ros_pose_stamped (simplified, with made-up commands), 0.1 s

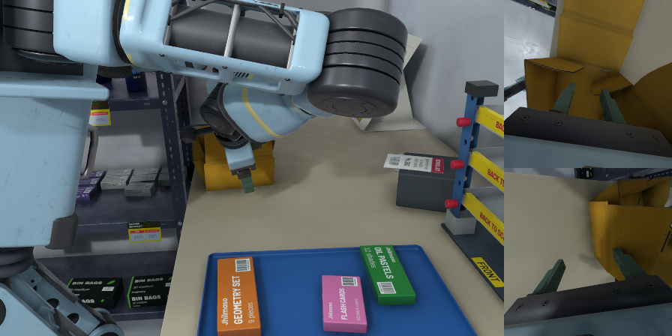R 383 -81 85, 40 45 -80, 29 77 57, 89. L 513 169 85, 1 0 -100, 89 -45 1, 46. Base. Camera -72 -807 454, 50 77 -40, 82 -56 -5
right_pose: {position: {x: 0.3835, y: -0.0811, z: 0.0852}, orientation: {x: 0.203, y: 0.926, z: 0.276, w: 0.158}}
right_gripper: {position: 0.0887}
left_pose: {position: {x: 0.5128, y: 0.1694, z: 0.0849}, orientation: {x: 0.850, y: 0.526, z: 0.006, w: 0.002}}
left_gripper: {position: 0.0464}
base: {forward: 0.0000, left: 0.0000, turn_left: 0.000}

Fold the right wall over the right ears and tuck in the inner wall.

right_pose: {position: {x: 0.3925, y: -0.0660, z: 0.0767}, orientation: {x: 0.191, y: 0.919, z: 0.299, w: 0.173}}
right_gripper: {position: 0.0767}
left_pose: {position: {x: 0.5106, y: 0.1705, z: 0.0784}, orientation: {x: 0.851, y: 0.526, z: 0.000, w: -0.005}}
left_gripper: {position: 0.0459}
